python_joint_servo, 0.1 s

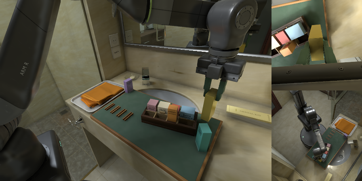R joints 20 52 49 0 79 -29, 650 -287 200, 0 0 -100, 15 -99 0, 26. Torso joints 457. Camera 252 -449 463, 46 72 -52, 80 -59 -10
arm.servo_j([0.353, 0.902, 0.862, 0.002, 1.372, -0.503])
arm.gripper.move(0.026)
torso.move(0.457)

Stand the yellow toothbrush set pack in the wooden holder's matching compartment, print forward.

arm.servo_j([0.340, 0.851, 0.894, 0.002, 1.392, -0.211])
arm.gripper.move(0.024)
